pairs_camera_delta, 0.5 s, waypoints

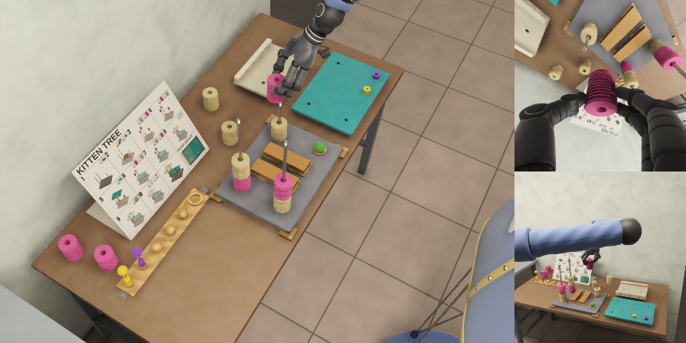R 63 -265 1575, -49 56 67, 15 81 -57, 46, tips 0 -34 176, 15 34 178, -15 34 178. Base. Camera 1501, -1 -56 -83

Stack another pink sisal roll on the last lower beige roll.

position x=+16 y=-19 z=+61 rotation rx=+0.3 ry=+0.2 rz=+0.1 grip=-15 thumb thumb_x=+0 thumb_y=+28 thumb_z=-9 index index_x=+0 index_y=-23 index_z=-6 middle middle_x=+0 middle_y=-23 middle_z=-6 | base forward=+0 left=+0 turn_left=+0.0
